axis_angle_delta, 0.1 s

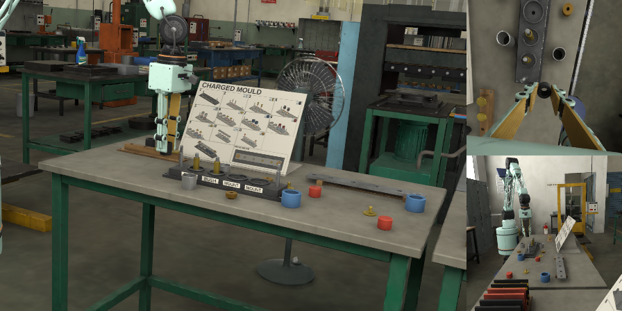R 356 -522 115, 0 2 -100, -100 0 0, 35. Base. Camera -1049 -1403 481, 88 41 -23, 44 -90 8

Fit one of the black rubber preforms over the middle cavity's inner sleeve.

position: 0.8 -5.0 0.6; rotation: -0.99 0.15 -0.01 1.1; gripper: 2.7
